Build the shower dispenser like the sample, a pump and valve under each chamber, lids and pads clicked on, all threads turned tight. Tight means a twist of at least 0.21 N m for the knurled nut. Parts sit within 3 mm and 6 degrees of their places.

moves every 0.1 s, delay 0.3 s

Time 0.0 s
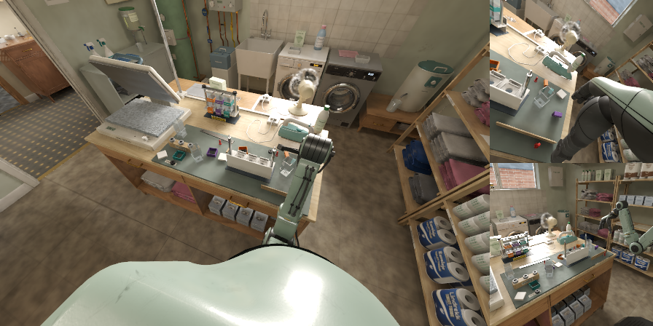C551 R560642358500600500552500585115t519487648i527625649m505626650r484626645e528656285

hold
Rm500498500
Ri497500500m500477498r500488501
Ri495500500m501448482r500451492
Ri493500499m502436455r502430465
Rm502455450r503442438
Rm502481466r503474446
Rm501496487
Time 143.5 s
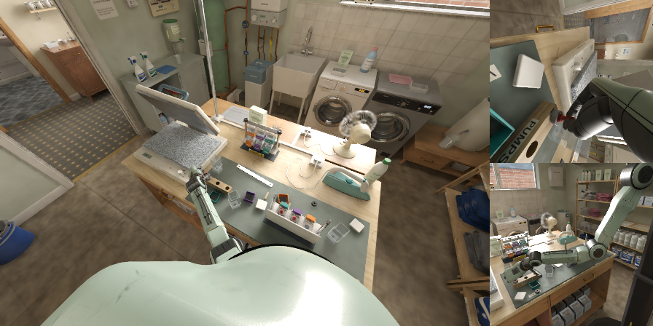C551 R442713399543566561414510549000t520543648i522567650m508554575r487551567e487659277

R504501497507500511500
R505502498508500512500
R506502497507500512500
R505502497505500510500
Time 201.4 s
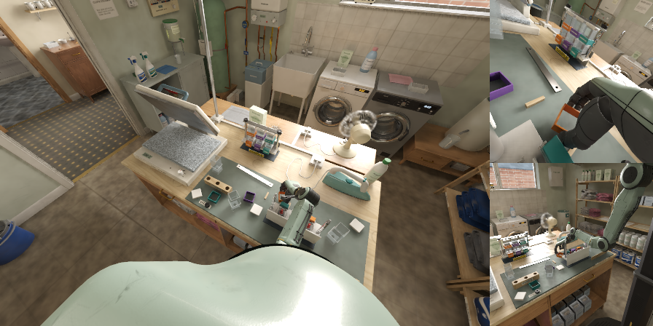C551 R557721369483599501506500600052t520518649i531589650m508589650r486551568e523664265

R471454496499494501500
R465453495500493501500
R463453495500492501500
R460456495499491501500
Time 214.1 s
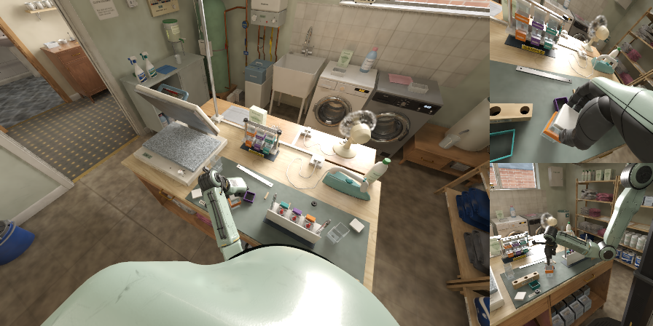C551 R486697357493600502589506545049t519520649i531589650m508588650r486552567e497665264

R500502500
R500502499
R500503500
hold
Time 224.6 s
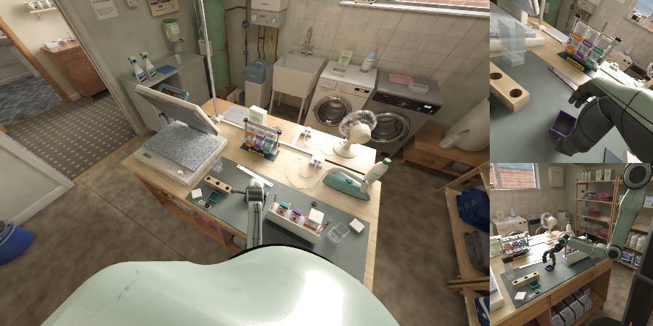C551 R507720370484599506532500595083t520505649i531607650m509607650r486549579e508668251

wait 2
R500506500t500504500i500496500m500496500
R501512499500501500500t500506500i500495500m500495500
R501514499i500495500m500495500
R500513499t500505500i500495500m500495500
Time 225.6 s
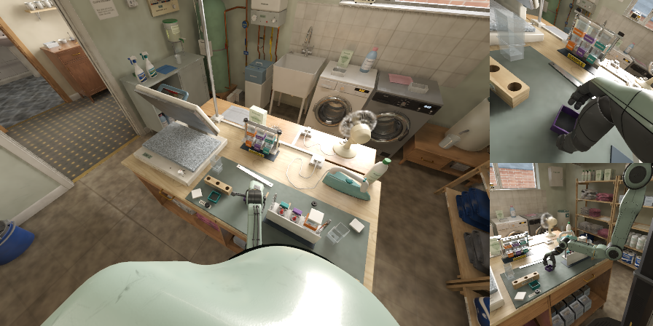C551 R508727370484598506533500594069t520512649i531600650m509600650r486549579e508668251

Rt500504500i500495500m500495500
Rt500504500i500495500m500495500
Rt500504500i500495500m500495500
Rt500502500i500499500m500499500
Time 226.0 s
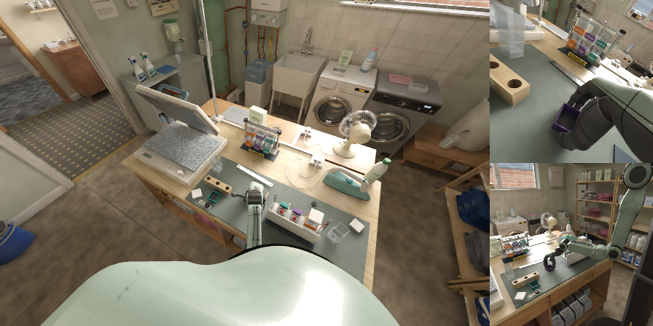C551 R508728370484598506533500594058t520517649i531594650m508594650r486549579e508668251

Rt500508500i500498500m500497499r500500498
Rt500514498i500495499m499495498r500500496
R500497500t501516498i499493499m499493498
R500494500t501517498i499491499m500491498r500500497
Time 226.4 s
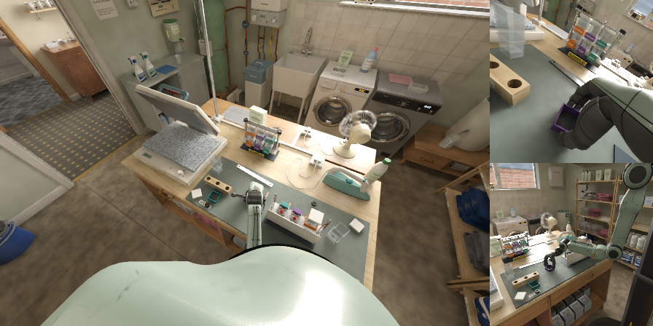C551 R508728370484598506533500594055t520517649i531591650m509591650r486549579e508668251

R500492500m500491498r500500497
R500490500r500500497
R500493500r500501497
Rr500501497
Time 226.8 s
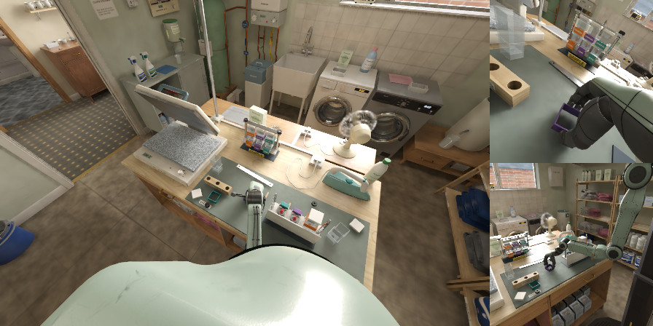C551 R508726370484598506533500594052t520519649i530590650m508591650r487549574e508668251

hold
Rr500501497
R499499501
R494494506
R488488512500501500500r500501498
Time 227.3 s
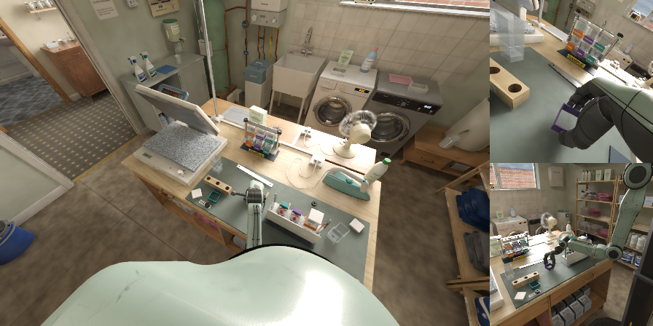C551 R508725370484598506533500594052t520519649i530590650m508590650r486550570e508668251

R482482518500502500500
R477478522500503500500
R471475528500503500500
R467473532500504500500
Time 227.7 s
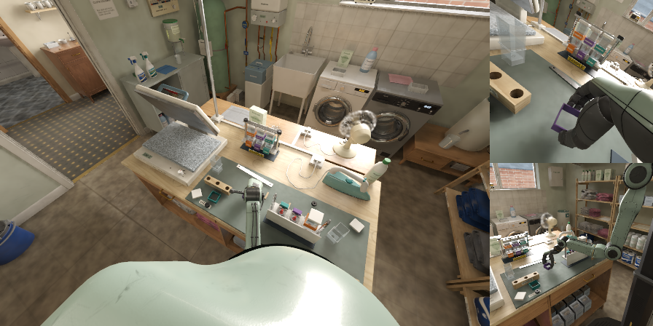C551 R505722373484598506534500594052t520519649i530590650m508590650r486551568e508668254

R465471534500504500500
R464471535500504500500
R464471536500504500500
R464470536500504500500
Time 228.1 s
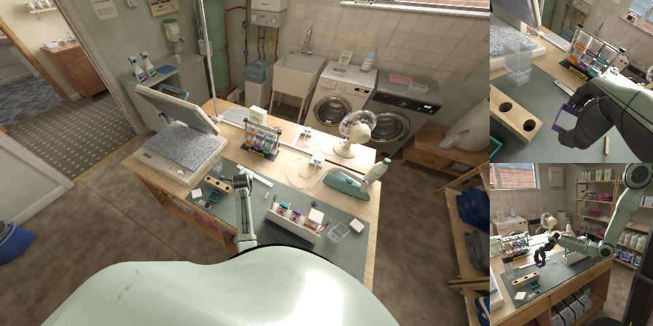C551 R493711385484598507539500592052t520519649i530590650m508590650r486551567e505665266

R463470535500504501500
R463472535500504501500
R465479534500504500500
R468487532501503500500
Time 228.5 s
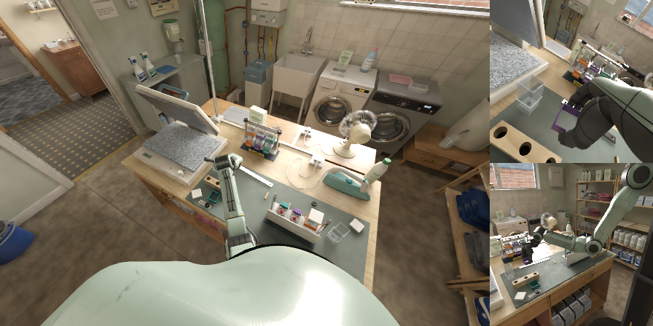C551 R475697402485599508546500589052t520519649i530590650m508590650r486551567e494655289

R473497526501503500500
R479505520
R487510513501501500500
R494511506501501500500
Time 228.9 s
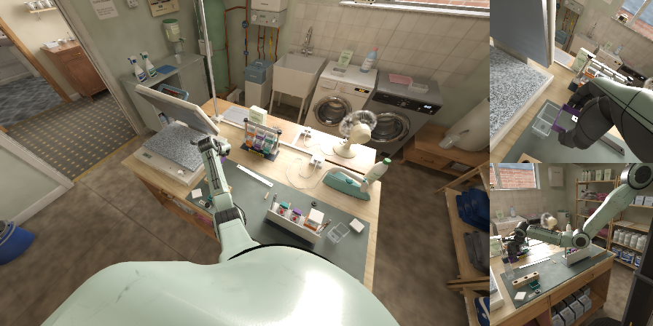C551 R460689417485598509550500586052t520519649i530590650m508590650r486551567e485642304

R499508502
hold
R501500499
hold
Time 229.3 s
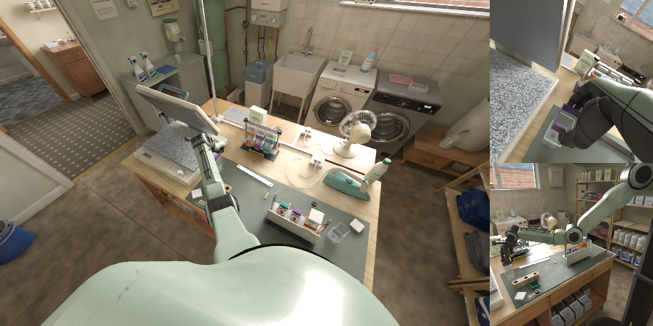C551 R454693422486599509552500585052t520519649i530590650m508590650r486551567e482638308

hold
hold
R497501499501500496500
R495503499503501492500
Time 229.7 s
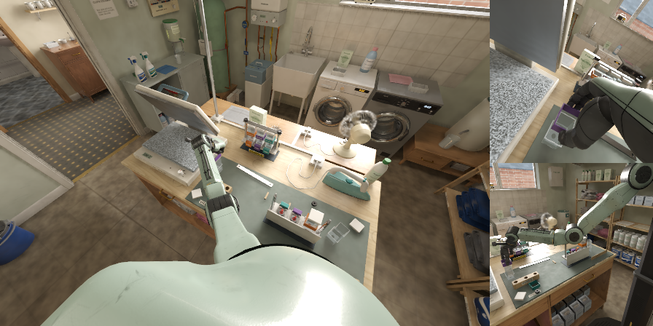C551 R455693422485598510552499585052t520519649i530590650m508590650r486551567e482638308

R495504499502501494500
R498505499
R502503501
R505502501
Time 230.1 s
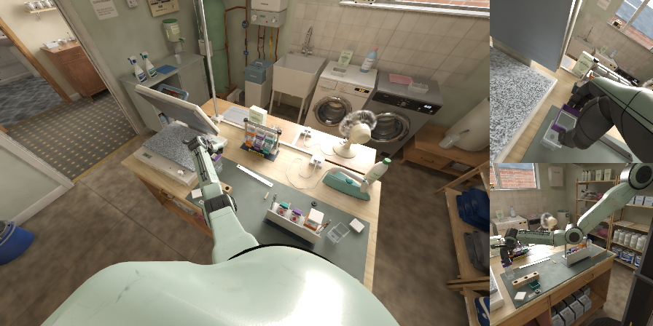C551 R453695422493599512553494585052t520519649i530590650m508590650r486551567e479638308

R504501501500500502500
R503502500499500505500
R502503500499500506500
R501505500499500505500
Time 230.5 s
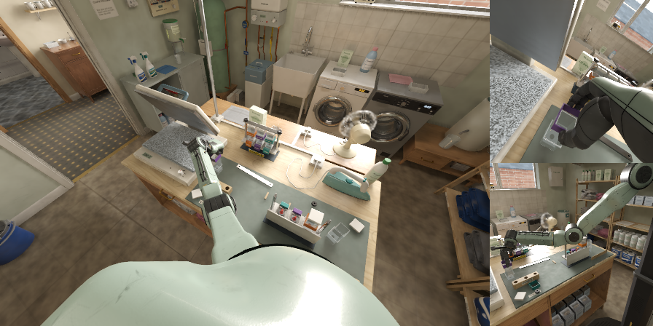C551 R454696422492599512553494585052t520519649i530590650m508590650r486551567e479638308

R501508500499500505500
R501510500499500504500
R501516500499500502500
R500521500
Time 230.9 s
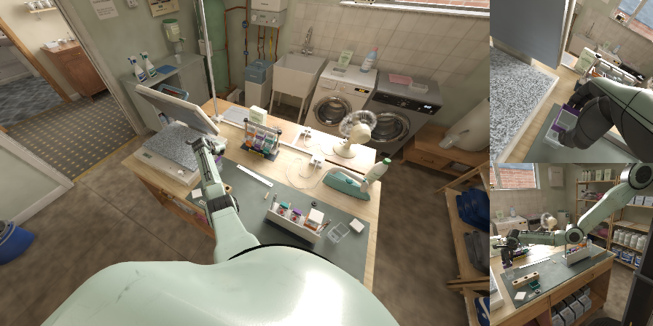C551 R454698422485598510553499585052t520519649i530590650m508590650r486551567e482638308

R500523499
R500522499
R500517500
R500512500
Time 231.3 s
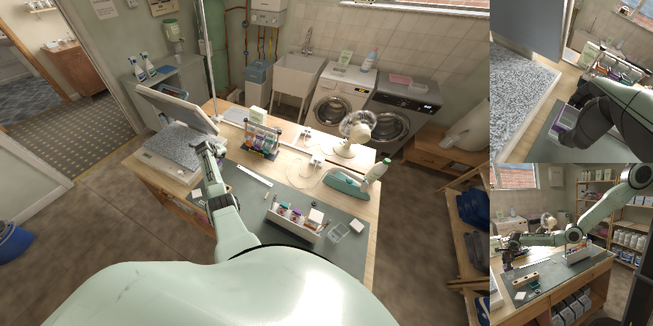C551 R455707422482598509553502585052t520519649i530590650m508590650r486551567e482638309

R500507500
R500505499
hold
hold
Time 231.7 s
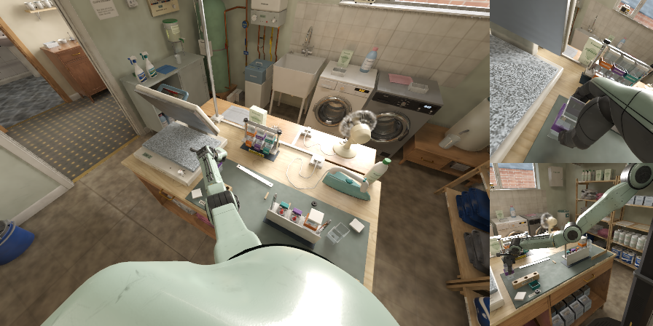C551 R455713422482598509553502585052t520519649i530590650m508590650r486551567e482636310

R500500500
hold
Rt501513498i499494499m500494499
Rt500504500i500498500m500498500
R500499500t500499500i500501500m500501500
hold
Ri500501500m500501500
Rt500499500i500501500m500501500
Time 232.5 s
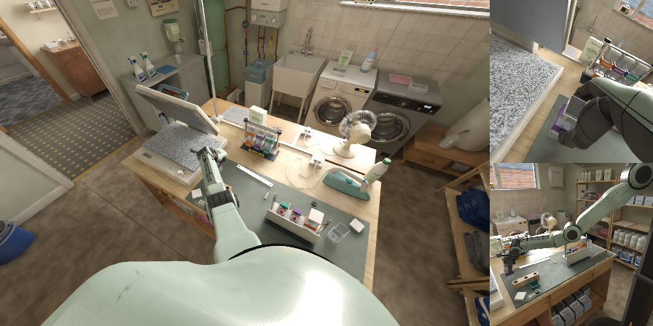C551 R455713422482598509553502585054t520518649i530591650m508591650r486551567e482636311

R500498500t500497500i500503500m500503500
R500490500t500494500i500507500m500507500r500499504
R500480499t500492500i500509500m500509500r500498506
R499469498500499500500t500491500i500510500m500510500r500499506
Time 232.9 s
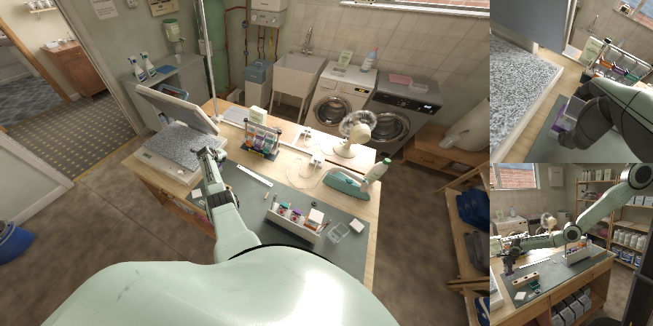C551 R455713422482598509553502585057t519517649i531592650m508593650r486551567e482636310

R497463495500497500500i500508500m500508500r500499507
R493462488499493499500r500499506
R489464481498489497500r500499505
R481476470498482496500
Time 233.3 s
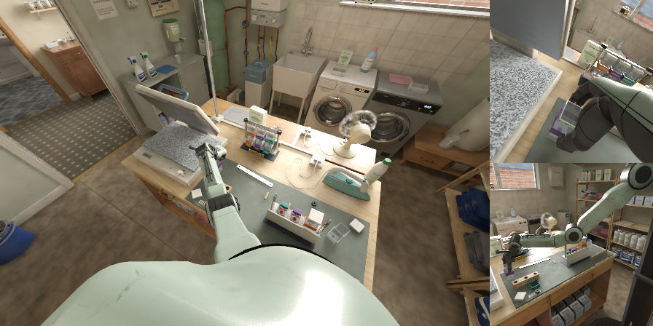C551 R454703421482598510552501585077t519508649i531603650m508604650r486550573e483640307

R474493459498475495500
R472513455498474494500
R474529459499476495500
R476538462499477495500
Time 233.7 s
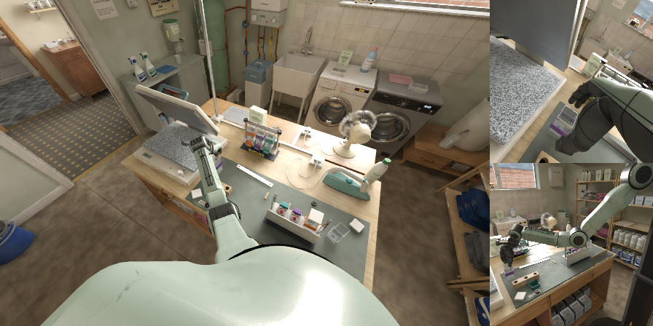C551 R449690413484599505537501593082t519505649i531607650m508607650r487548579e483645301

R477540463500478495500
R478538465500480496500
R481535468500482497500
R484530473501484498500
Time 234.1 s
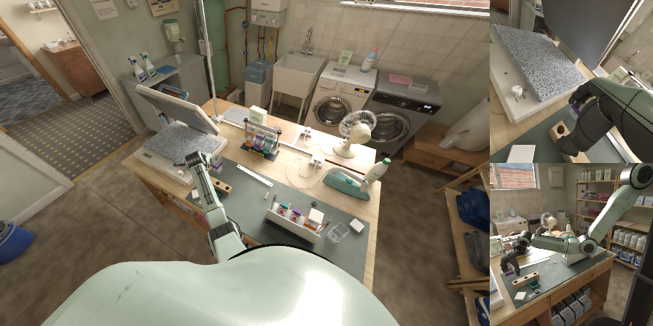C551 R437703392494600499497501600082t519505649i531607650m508607650r487548579e485655285

R488526479501488498500
R492520486500492499500
R496516493500496500500
R498509497500498500500
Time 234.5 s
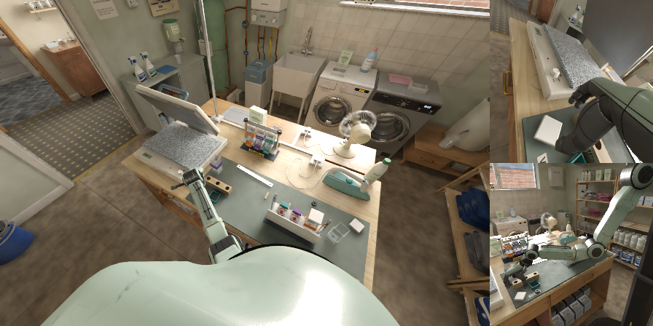C551 R429717379499600500471500596082t519505649i531607650m508607650r487548579e486659277

hold
hold
R500500500
hold
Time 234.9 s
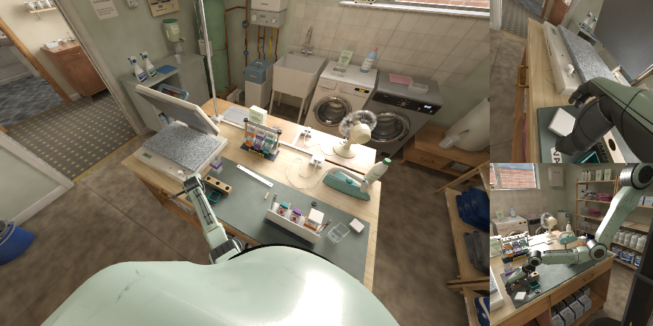C551 R428723376500600500465500594082t519505649i531607650m508607650r487548579e487660276

hold
R500504500t500499500i500501500m500499500
R500509499t500503500i500498500m500496500
R500512499501501501500i500497500m500495500
R500512499m500495500
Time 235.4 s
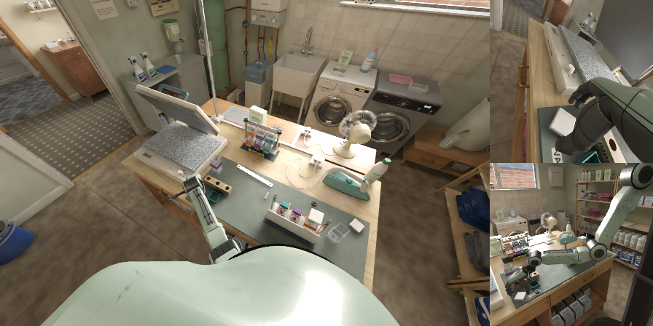C551 R428724376500600500465500594083t519505649i531607650m508607650r487548579e486660276

R500509500500500500500t500503500i500497500m500495500
R500506500t500503500i500497500m500495500
R500503500t500503500i500497500m500495500
Rt500503500i500497500m500495500
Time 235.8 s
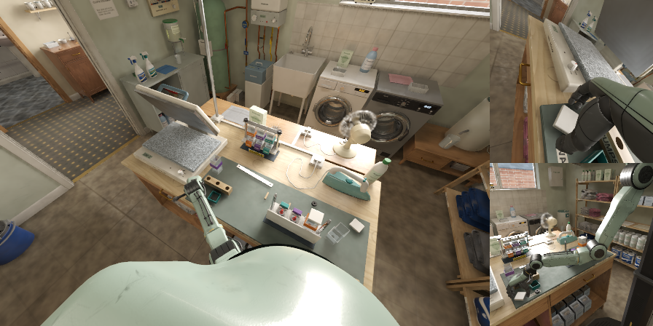C551 R427729376500600500466500594075t520508649i531604650m508601650r487548579e486660276

Rt500504500i500496500m500495500
Ri500496500m500494500
Rt500504500i500496500m500494500
Rt500504500i500495500m500494500
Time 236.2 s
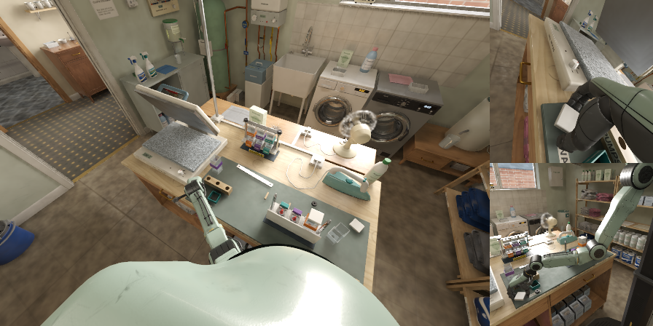C551 R427730376500600500466500594066t520512649i530599650m508594650r487548579e486660276

Rt500504500i500495500m500494500
Rt500499500i500495500m500499500
Ri500494500
Ri500494499m500500499
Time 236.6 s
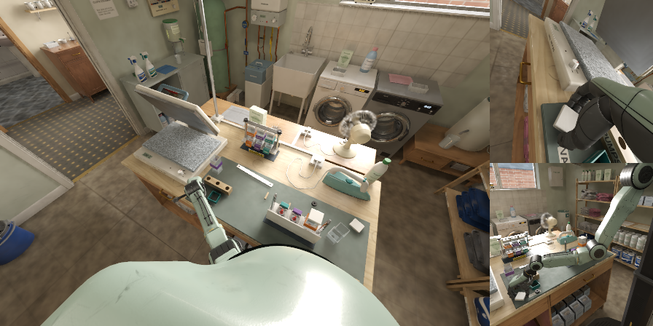C551 R427730376500600500466500594056t520516649i530594650m508588650r487548579e486660276

R500497500i500494499
R500494500i500494500
R500491500t501519498i499493499m500492498r500500499
R501490500t503538492i498486496m499484495r500500496
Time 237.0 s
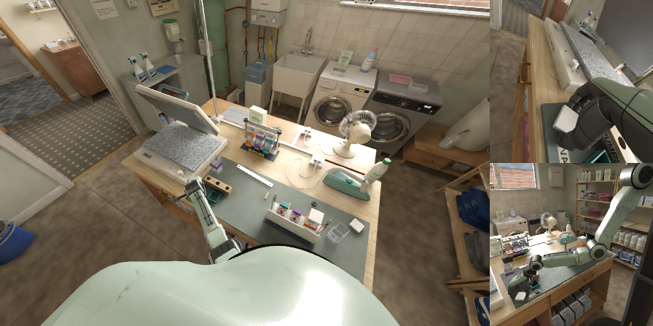C551 R427729376500600500466500594055t520514649i531587650m508588650r487548579e486660276

R501493500t505551485i498478493m499478492
Rt504548485r500500496
Rt504549485i498474493m499476491r500500497
Rr500500497
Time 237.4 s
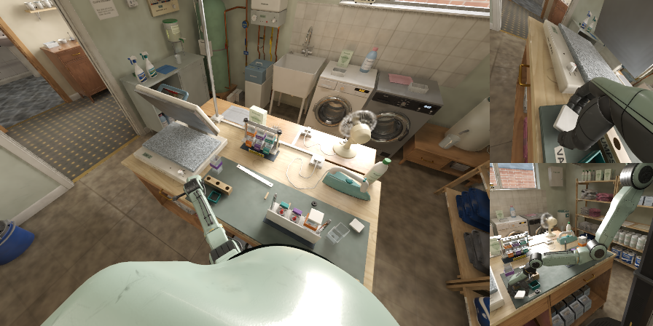C551 R428726376500600500466500594050t520518649i530586650m508586649r487549576e487660276

R500498501r500501497
R503492505500503500500
R506485511500506500500r500501497
R510479517500509500500
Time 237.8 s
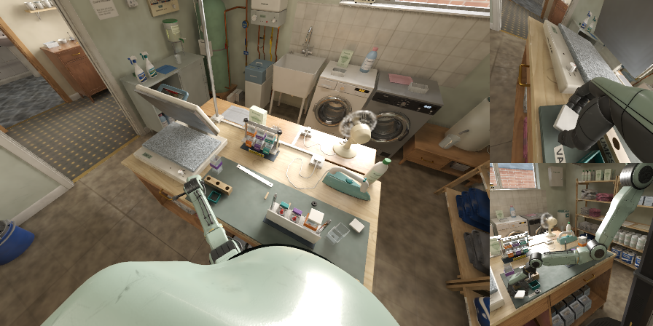C551 R428725376500600500466500594049t519518649i531586650m509586649r487549572e487660276

R512474521500512500500t505549484r500501497
R516469527500516500500
R518465531500518499500
R519462534500519499500
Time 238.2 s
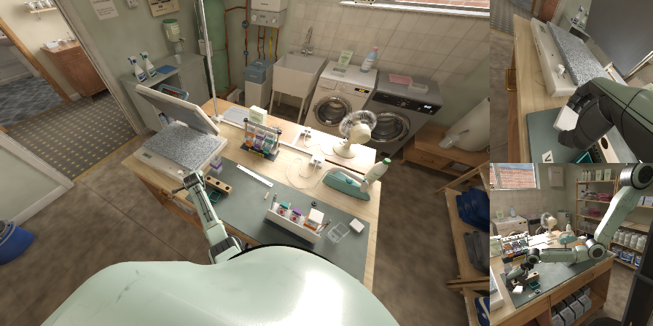C551 R432717383499600500479500598049t519518649i531586650m509586649r486550569e486658279

R520462535500520500500
R521463536500521500500
R522466537500521499500
R522476537500521499500
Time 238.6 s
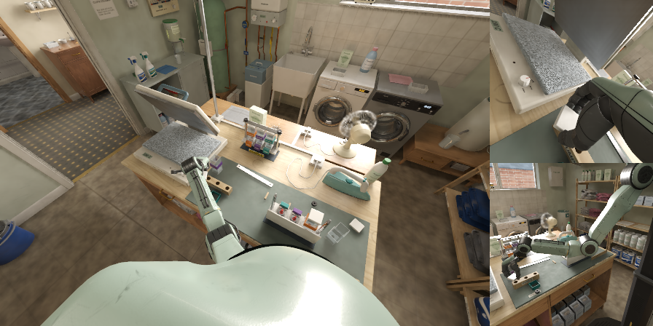C551 R440701398499600500508500600049t519518649i531586650m509586649r486551568e482651291

R521486536500520499500r500501500
R518494531500518499500
R515499525501515499500
R510504517501510500500
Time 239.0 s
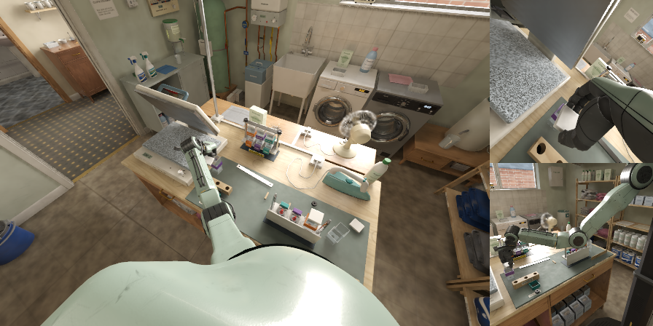C551 R449690414499600500539500592049t519518649i531586650m509586649r486551568e478639306

R505506509501505500500
R502505503
hold
R500500500500500500500
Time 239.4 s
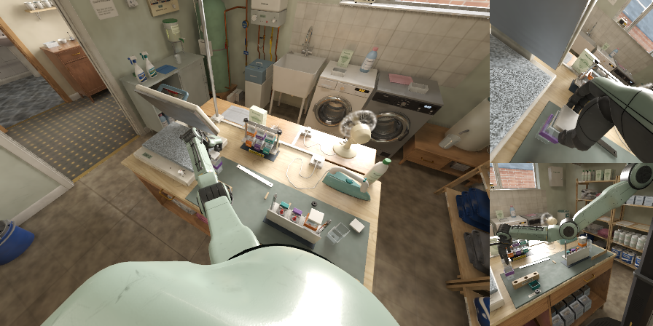C551 R454691422500600500553500585049t519518649i531586650m509586649r486551568e476629315

hold
hold
R501504501499498504500t506549484
R501508502498497508500
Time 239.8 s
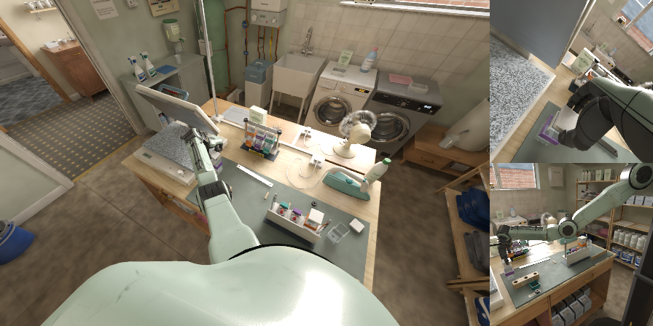C551 R454692422500600500554500584049t519518649i531586650m509586649r486551568e476628315

R501509501498498509500
R500508500498499508500
R501507500
R501505500
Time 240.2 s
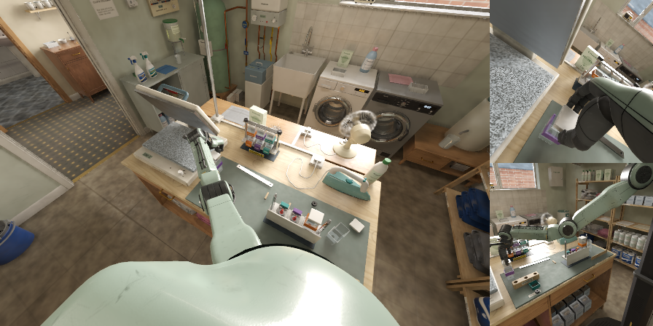C551 R454694423491600498551507586049t520518649i531586650m509586649r486551568e479629316

R502502500
R505501500
R503501500501500497500
R500502500502500494500
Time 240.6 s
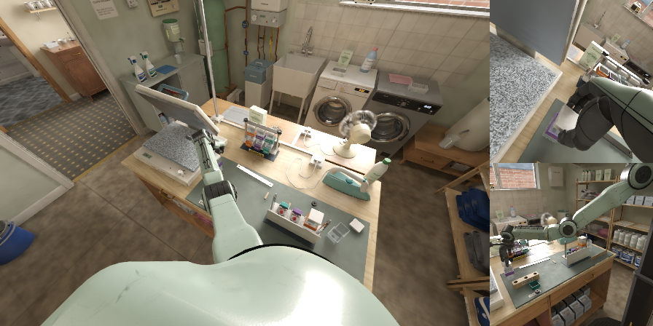C551 R454697423487599497550509586049t520518649i531586650m509586649r486551568e480629316

R497502500502500492500
R496502499502500492500
R496502499501500495500
R498502499501500497500
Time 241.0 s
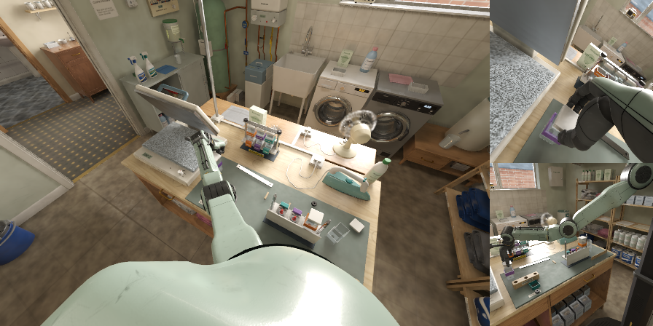C551 R455697423493600498551505586049t520518649i531586650m509586649r486551568e479629316

R500503500
R500504500
hold
hold
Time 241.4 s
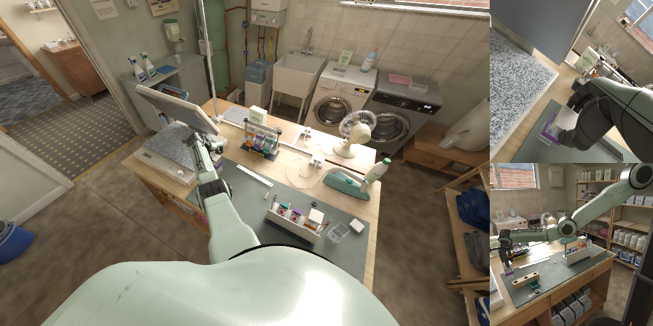C551 R454698423500600500551499586049t520518649i531586650m509586649r486551568e475627316

R500505500
R500509499
R500512499
R500515499
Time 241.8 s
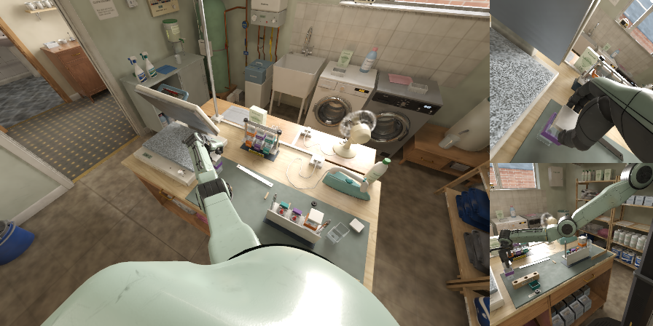C551 R454698423501600501551499586049t520518649i531586650m508586649r486551568e475627317

R500517499
R500519499t504549484
R499519498
hold
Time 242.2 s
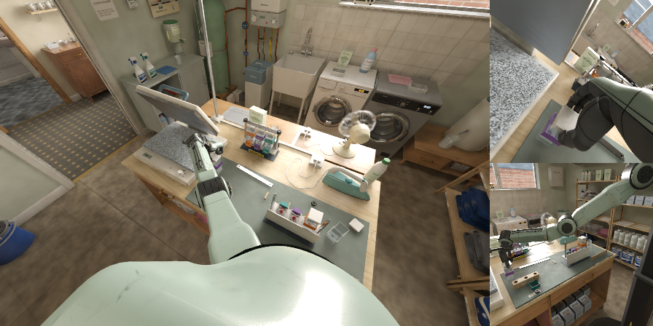C551 R454699425500600501551499586049t519517648i531586650m508585648r486551568e475625319

R499513498
R499506498
R499500498
R499494498
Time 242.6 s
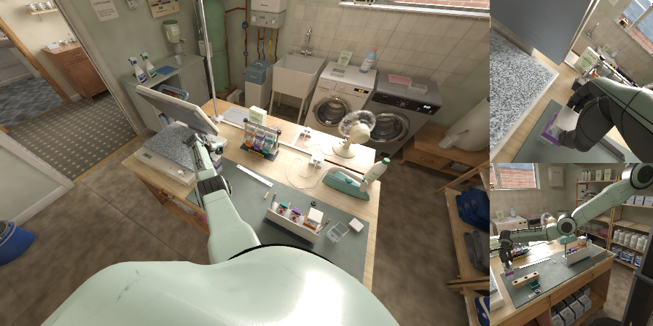C551 R454699424500600501551499586049t519517648i531585650m508585648r486551568e474625319

R500491498
R501489500
R502493500
hold
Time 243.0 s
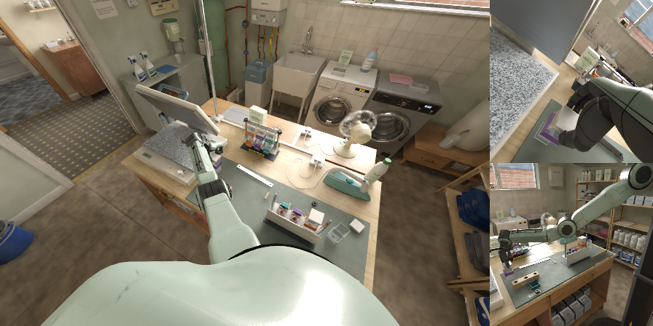C551 R454697422500600500551499586049t519517648i531585650m508586649r486551568e476628315

R500499501
R500499500
hold
hold
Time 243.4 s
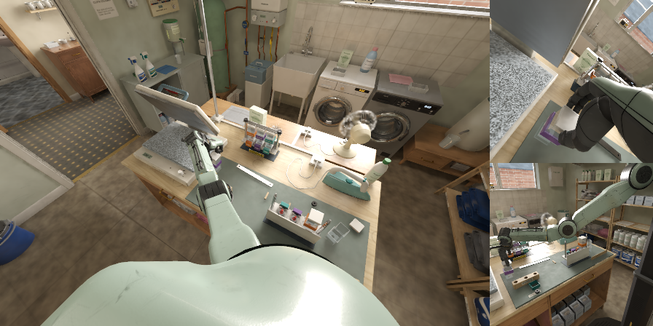C551 R454695423500600500551500586049t519517648i531585650m508586649r486551568e476628315

hold
hold
hold
R507497494t505544489i497479494m499479493
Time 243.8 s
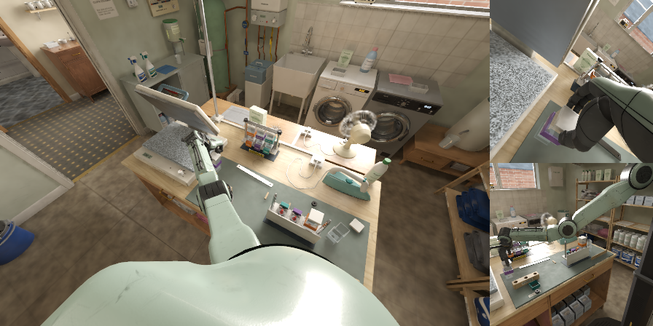C551 R454695423500600500551500586049t519517648i531585650m508586649r486551568e476628315

R516494487t504539491i498482495m499481494
R524493482t504535493i498483496m499483495
R529492480t503532494i498485496m499485495
R535491478499500499500t503530495i498486497
R540489476t502529495i499487497m499486496
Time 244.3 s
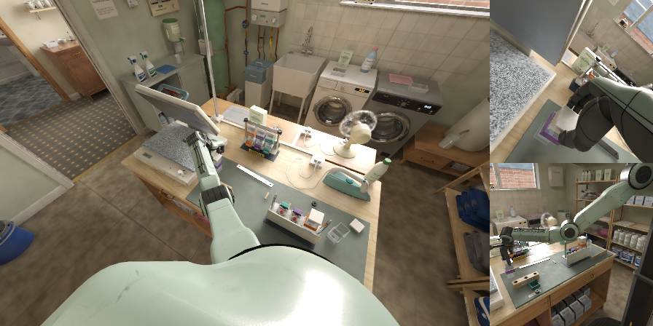C551 R458694420500600500551499586050t519517648i531585650m509585649r486551568e479633311

R544488475499500499500m499487496
R549488475t502528495
R552487475499500499500i499488497
R553486476t502527495
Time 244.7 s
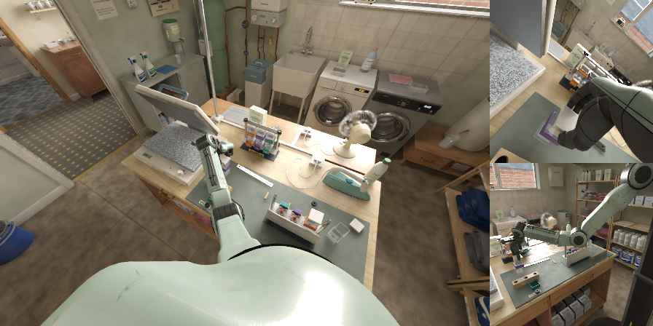C551 R472690411501600500551499586050t520516649i530585650m508585649r486551568e487646301

R553487476499500498500
R553487476
R552487475
R551486474500500499500
